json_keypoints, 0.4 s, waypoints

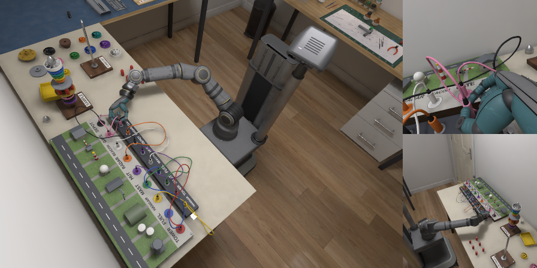R 574 -212 55, 32 81 -49, 92 -39 -5, 2, tips 15 29 90, 15 49 92, 6 38 53. Base. Camera 805 411 987, -43 -33 -84, -75 65 13
{"arm": {"points": [536.2, -309.8, 114.3, 564.0, -208.2, 55.8, 584.1, -216.6, 54.8], "thumb": [15.1, 28.6, 90.2], "index": [15.1, 48.5, 92.4], "middle": [5.6, 37.7, 52.9]}, "base": [0.0, 0.0, 0.000]}

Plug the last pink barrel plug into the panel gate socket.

{"arm": {"points": [537.4, -310.1, 111.1, 566.1, -208.8, 52.8, 584.6, -216.5, 51.9], "thumb": [15.8, 33.9, 87.8], "index": [15.9, 43.1, 89.8], "middle": [5.6, 37.7, 53.3]}}
